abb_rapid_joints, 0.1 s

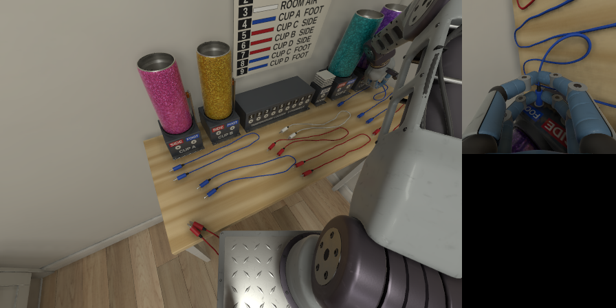R joints 26 57 67 -54 31 -100, 1015 -467 46, 30 -61 -73, -32 66 -68, 0, tips 18 -6 144, 18 4 144, -18 10 146, -18 -11 146. Torso joints 353. Base. Head 0 55. Camera 304 190 493, 58 0 -82, 0 -100 0
MoveAbsJ [26.1,57.2,67.0,-54.0,31.1,-100.5], vmax, fine, tool0;
g_MoveTo 0.0;
Set_thumb [18.5,-5.6,144.4];
Set_index [18.4,4.4,144.2];
Set_middle [-18.4,10.1,146.1];
Set_ring [-18.4,-11.0,146.3];
Set_torso [352.6];
Set_base [0.0,0.0,0.0];
Set_head [0.0,54.8];

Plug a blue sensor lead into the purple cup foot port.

MoveAbsJ [26.1,57.2,66.9,-53.8,31.2,-100.6], vmax, fine, tool0;
Set_thumb [18.5,-13.6,145.4];
Set_index [18.4,12.4,145.2];
Set_middle [-18.4,12.1,145.1];
Set_ring [-18.4,-12.0,145.3];
